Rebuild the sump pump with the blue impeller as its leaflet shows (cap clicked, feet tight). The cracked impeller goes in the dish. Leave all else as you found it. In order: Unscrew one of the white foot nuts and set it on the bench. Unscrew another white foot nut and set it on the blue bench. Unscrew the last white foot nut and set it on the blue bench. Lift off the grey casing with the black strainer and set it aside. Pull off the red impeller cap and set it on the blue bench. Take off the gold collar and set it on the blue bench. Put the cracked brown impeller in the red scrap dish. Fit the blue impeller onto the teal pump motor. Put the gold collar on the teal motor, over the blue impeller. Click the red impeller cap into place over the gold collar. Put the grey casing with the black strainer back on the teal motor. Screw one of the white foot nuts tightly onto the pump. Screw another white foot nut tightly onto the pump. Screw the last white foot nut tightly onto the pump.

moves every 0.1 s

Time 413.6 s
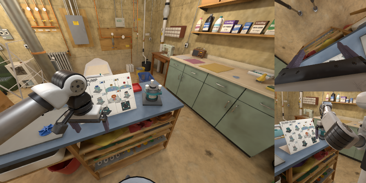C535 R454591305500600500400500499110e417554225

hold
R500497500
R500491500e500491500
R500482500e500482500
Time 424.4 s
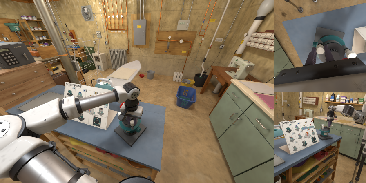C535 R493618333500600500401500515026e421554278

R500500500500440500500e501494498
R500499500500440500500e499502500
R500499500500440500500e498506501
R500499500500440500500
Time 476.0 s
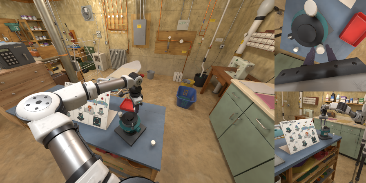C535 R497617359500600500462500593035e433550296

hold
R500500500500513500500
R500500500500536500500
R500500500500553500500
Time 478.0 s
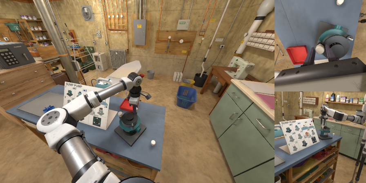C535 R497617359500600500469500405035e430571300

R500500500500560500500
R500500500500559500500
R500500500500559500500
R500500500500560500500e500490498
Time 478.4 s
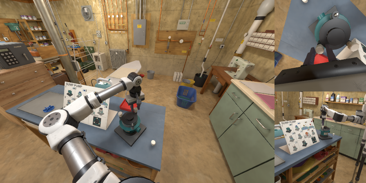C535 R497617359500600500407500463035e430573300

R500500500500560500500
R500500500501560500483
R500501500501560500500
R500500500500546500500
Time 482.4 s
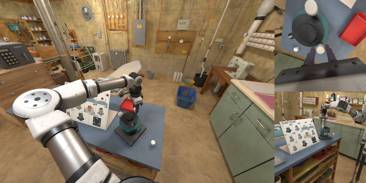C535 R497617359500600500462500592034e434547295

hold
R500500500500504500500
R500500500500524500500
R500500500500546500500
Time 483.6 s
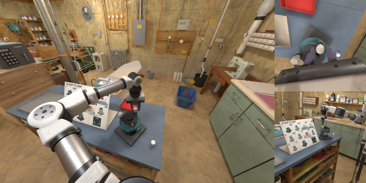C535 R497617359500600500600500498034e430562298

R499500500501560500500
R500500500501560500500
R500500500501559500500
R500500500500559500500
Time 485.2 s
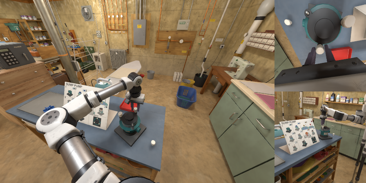C535 R497617359500600500407500536027e430570300

R500501500500535500500
R499501500500510500500
R499501500500478500500
R499501500499453500500
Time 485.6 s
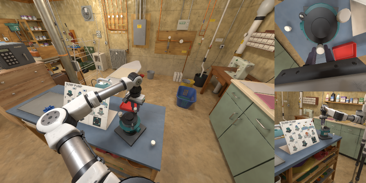C535 R497617359500600500406500534026e430571300

R499501500499441500500
R499500500499439500500
R499500500499439500500
R499500500499439500500
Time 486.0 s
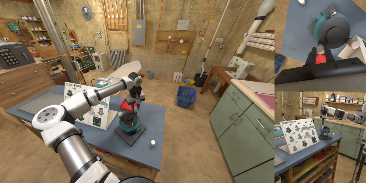C535 R497617359500600500413500450026e430566299

R499500500499439499500
R499500500499439499500
R499500500499439500500
R499500500500439500500
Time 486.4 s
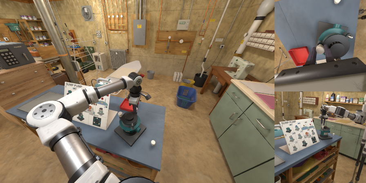C535 R497617359500600500483500401026e431561298

R499500500500439500500
R499500500499439500500
R499500500499439500500
R500500500499439500500
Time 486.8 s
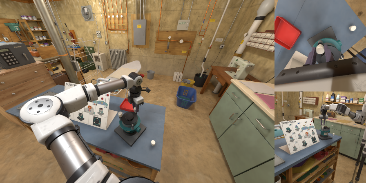C535 R497617359500600500565500424026e432554296

R500500500499439500500e500500500
R500500500500440500500
R500500500500440500500e499501499
R500499499500440500500e499503500
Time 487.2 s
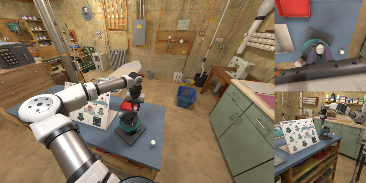C535 R497617359500600500600500502026e432552296

R500499500500440499500
R500500500499441500500e500498500
R500500500499441500500e500501501
R500500500500440500500e500500500
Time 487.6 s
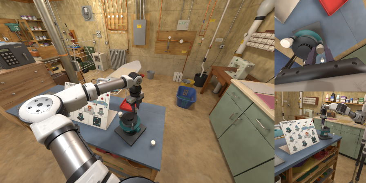C535 R497617359500600500563500578026e432553296

R500499500500440500500e499503500
R500498500500440500500
R500497500499440500500
R500496500499444500500e505484497
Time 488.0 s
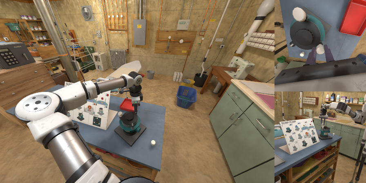C535 R497616359500600500481500598026e433550295

R501498500500465500500
R500500500500487500500
R500500500
hold
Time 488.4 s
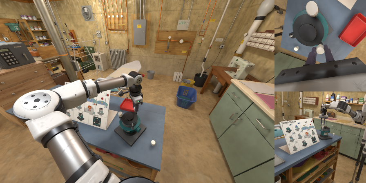C535 R497615359500600500461500592026e434548295

R500498500
R500490500
R501481499500502500500
R504479497500510500500e497507501
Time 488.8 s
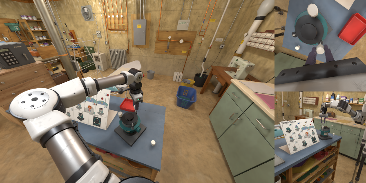C535 R497610359500600500463500593026e434546294

R507484495500520500500e496516506
R513494492500535500500e498517508
R518502489500547500500e501514509
R521505486500553500500e502517511
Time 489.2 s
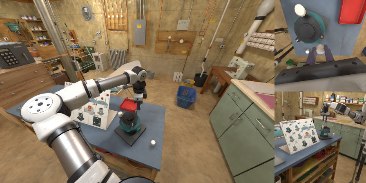C535 R503608355500600500518500598026e433552297

R520506487500554500500
R520506487500555500500e504510510
R521507486500555500500e505507509
R521509486500555500500
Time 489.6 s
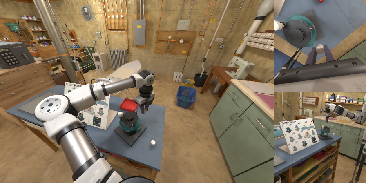C535 R512611349500600500584500555026e435557302

R521513487500554500500
R520518487500554499500
R520524487500555499500
R521530487500555500500
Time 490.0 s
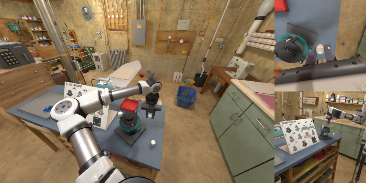C535 R521619344500600500598500478026e438566307

R521534487501554500500
R521535487501554500500
R520537487500553500500
R518543489500547500500
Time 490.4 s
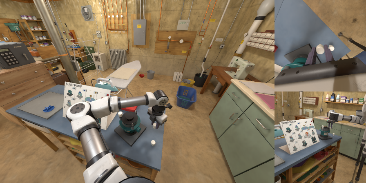C535 R530635338500600500554500416026e442575313

R514547491500538499500
R508542495500522499500
R503532498e502520501
R500521500
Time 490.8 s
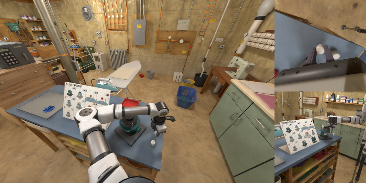C535 R533651336500600500529500404026e445585316

R499513501
R499506501
hold
hold
R500501500500500501513
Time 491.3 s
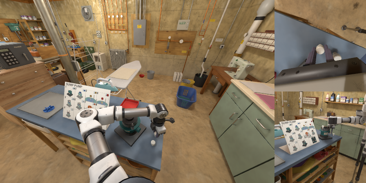C535 R533653336501600500529500404026e445587316

R500500500
hold
hold
hold
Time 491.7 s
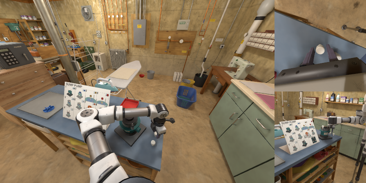C535 R533653336500600500529500404039e445587316

R500499500
hold
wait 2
R500487500
R498474500500502500500
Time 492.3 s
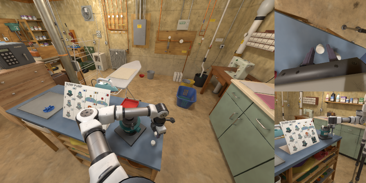C535 R533651336500600500529500404039e445586316

R492461502500508500500
R485454503500516500500
R478452504500523500500
R473454506500529500500e481484482
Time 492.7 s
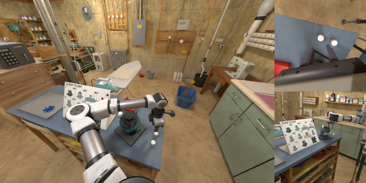C535 R527633337500600501508501400039e440576312

R468457507499534500500e480490480
R463461508499538500500
R458467510500544500500e478482472
R454473510500549500500e478484470
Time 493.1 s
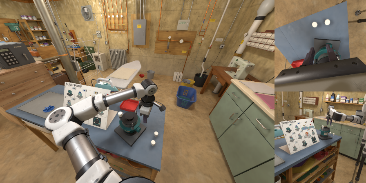C535 R512616341500600500454500411039e431571302

R452479511500551500500
R451484511500552500500
R450486512501553501500
R450487511501553501500e487507479
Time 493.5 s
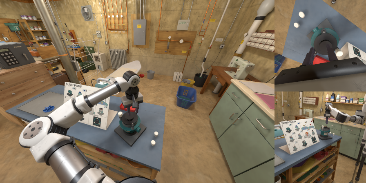C535 R491608346501600500406501467039e423573290

R452487511500551501500e488487475
R457490511500547500500e491470473
R471502507501533500500e494472477
R485513504501517501500e496490487
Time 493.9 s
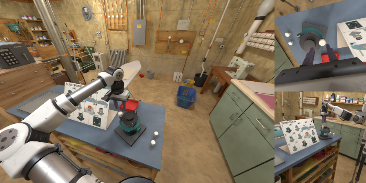C535 R474605350501600500404501530039e419565280

R495513502500507501500
hold
hold
hold
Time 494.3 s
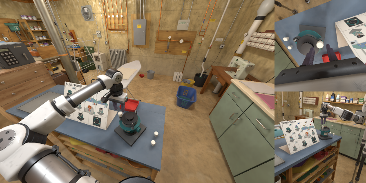C535 R472608350500600500407500536039e419565279

hold
R500500500
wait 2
R500509500500502500500
R500519500500505500500
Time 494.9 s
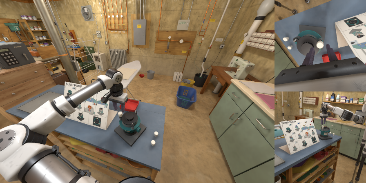C535 R472609350500600500407500536039e419566279

R500523500500506500500
R500521500500505500477
R500513500500503500500
R500505500
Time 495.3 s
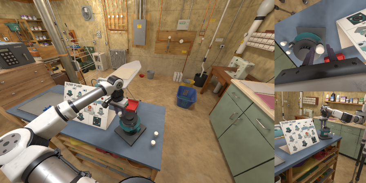C535 R473618350500600500410500543037e418571279

hold
hold
hold
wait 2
R499500501500496500500
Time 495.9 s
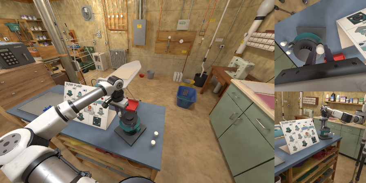C535 R473618350500600500410500543026e418571279

R499500501500476500500
R499500501500454500500
R500500501500442500500
R500500501500440500500
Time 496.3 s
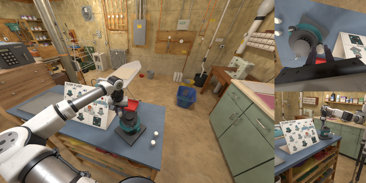C535 R473618350500600500402500479026e418568279

R500500501500440500500
R500500501500439500500
R500500501500439500500
R500500501500440500500
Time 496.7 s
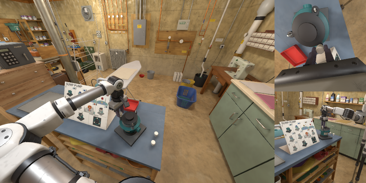C535 R473618350500600500454500411026e419562277

R500499501499440500500
R500499501499439500500
R501499501500439500500
R501499501500440500500
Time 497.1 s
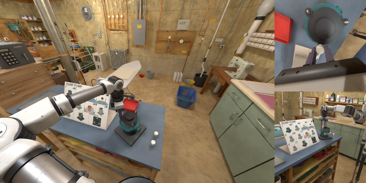C535 R472618350499600500538500408026e420555276

R501499501500440499500
R501499501500440499500e500499500
R501499501500440499500
R501499501500440499500e500502501
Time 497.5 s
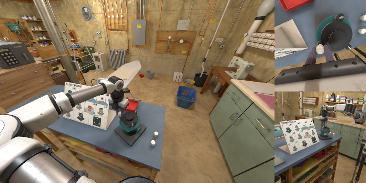C535 R472618350499600500595501470026e421552276

R501499502500439499500e499503501
R501499502500439499500e499502500
R500499502500440499500e499504501
R500499502500440499500
